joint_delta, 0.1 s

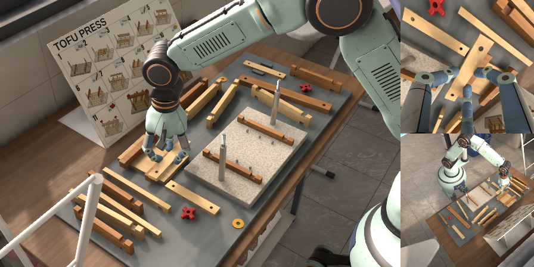R joints -22 24 92 -5 53 22, 469 197 89, 0 1 -100, 100 4 0, 31, tips 0 -25 147, 18 11 146, -22 13 146. Torso joints 181. Base. Camera -28 767 848, 43 -60 -68, -81 -59 1

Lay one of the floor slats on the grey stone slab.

R562458568505470447485t500504499i499497499m500498500 B500500500
